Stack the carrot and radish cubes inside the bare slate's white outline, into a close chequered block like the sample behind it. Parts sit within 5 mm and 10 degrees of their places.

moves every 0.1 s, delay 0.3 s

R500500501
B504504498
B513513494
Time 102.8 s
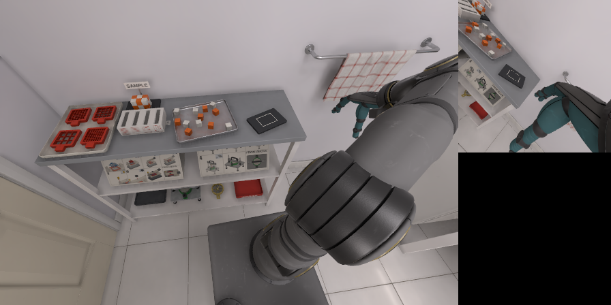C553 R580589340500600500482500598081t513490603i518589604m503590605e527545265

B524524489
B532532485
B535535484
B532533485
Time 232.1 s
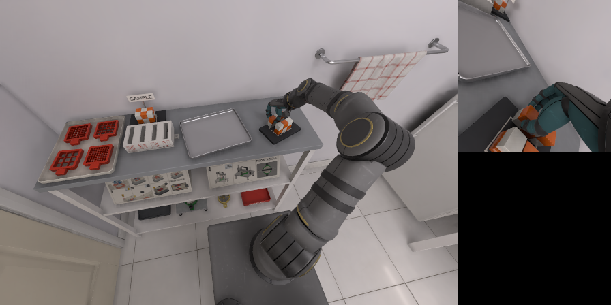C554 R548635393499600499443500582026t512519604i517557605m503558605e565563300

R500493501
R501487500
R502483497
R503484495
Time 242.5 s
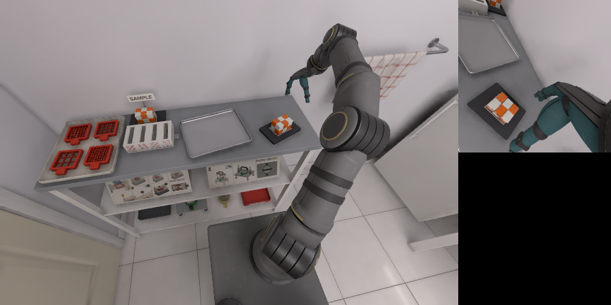C554 R565606392513597479449525582081t513490603i518587605m503590605e559564306

hold
hold
hold
hold
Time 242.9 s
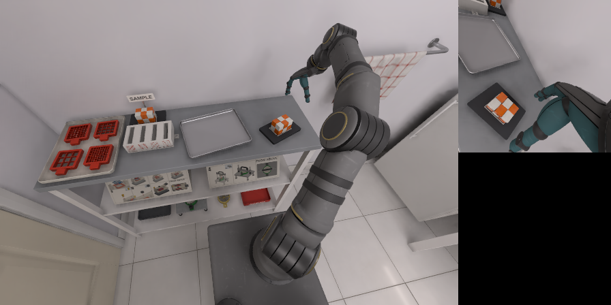C554 R565606392513597479449525582081t513490603i518587605m503590605e559564306

hold
hold
hold
hold
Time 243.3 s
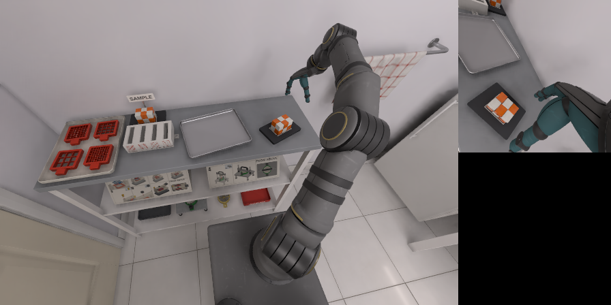C554 R565606392513597479449525582081t513490603i518587605m503590605e559564306

done
